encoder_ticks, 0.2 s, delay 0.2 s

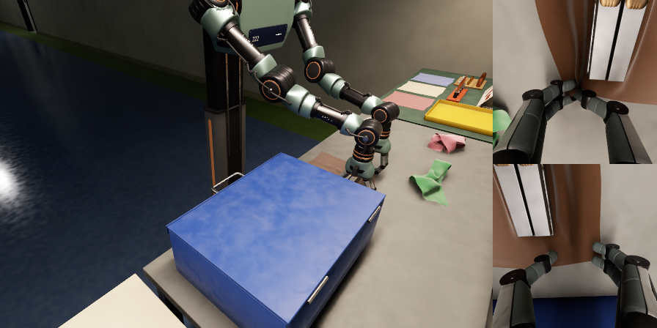R joints 41 -13 35 -10 -77 11, 594 -101 844, 0 0 -100, 100 0 0, 52, tips 0 -35 145, 12 34 147, -12 34 146. L joints 34 -13 46 -12 -78 9, 580 108 836, 3 0 -100, -100 0 -3, 0, tips 0 5 142, 12 -6 144, -12 -6 144. Torso joints 848. Base. Camera 832 -923 1458, -56 64 -54, 75 66 0
2513,1897,2446,1930,1177,2172,52,0,-35,145,12,34,147,-12,34,146,2431,1897,2567,1917,1159,2155,0,0,5,142,12,-6,144,-12,-6,144,848,0,0,2048

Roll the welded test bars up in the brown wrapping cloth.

2532,1899,2402,1934,1200,2177,52,0,-35,145,12,34,146,-12,34,146,2432,1897,2566,1917,1160,2155,0,0,-8,136,12,5,139,-12,5,139,848,0,0,2048
